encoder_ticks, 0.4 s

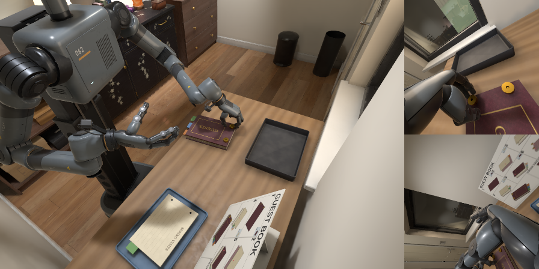R joints -33 22 8 134 -89 33 -128, 429 -171 364, 41 89 21, 87 -31 -38, 96, tips 17 -13 122, 29 106 123, 6 107 125, -18 107 121. L joints 20 35 -45 97 8 -67 64, 582 163 50, -2 -2 -100, -99 -17 3, 33, tips 17 -22 123, 26 -72 125, 6 -72 124, -13 -40 66. Torso joints 743. Camera 712 -590 812, -24 64 -73, 95 29 -5
1674,2302,2135,3572,1038,2428,595,96,17,-13,122,29,106,123,6,107,125,-18,107,121,2277,2442,1534,3151,2133,1282,2772,33,17,-22,123,26,-72,125,6,-72,124,-13,-40,66,743

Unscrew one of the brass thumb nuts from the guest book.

1673,2302,2135,3572,1038,2428,596,96,17,-13,122,29,106,124,6,107,125,-18,107,121,2385,2628,1449,3156,2625,1568,2156,33,17,-22,123,25,-72,125,6,-72,124,-13,-40,66,743
